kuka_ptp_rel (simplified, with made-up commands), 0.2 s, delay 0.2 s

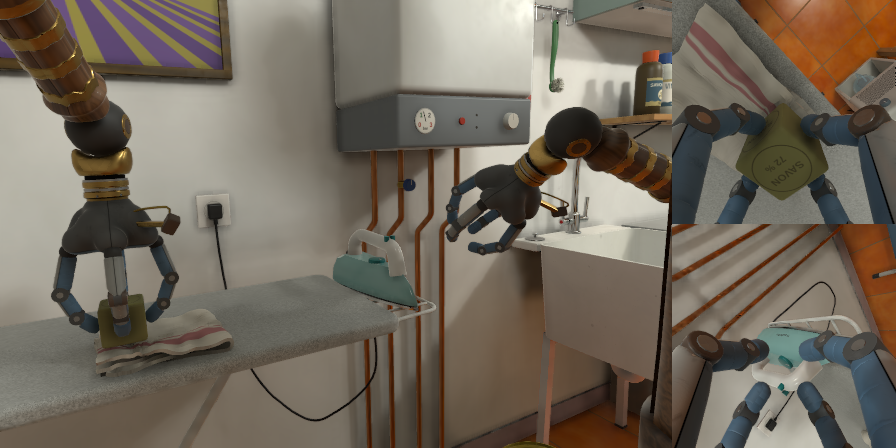R joints -87 -31 22 144 -31 -89 -40, 421 -38 1021, 75 9 -66, -20 97 -9, 50, tips 0 -35 179, 35 0 179, 0 35 179, -35 0 178. L joints 88 93 -125 106 82 -56 20, 464 611 956, -1 0 -100, -100 1 1, 57, tips 0 37 178, 39 0 178, 0 -39 178, -37 0 178. Torso joints 501. Camera -236 591 1181, 88 -44 -15, -45 -89 -4

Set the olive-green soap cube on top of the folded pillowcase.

R: GRIP(49.8)
L: PTP_REL {A1 -0.51, A2 -0.75, A3 -0.19, A4 -0.75, A5 -0.43, A6 0.08, A7 0.14}
L: GRIP(41.6)
L: SET_ring({ring_x -0.1, ring_y 1.1, ring_z 0.6})
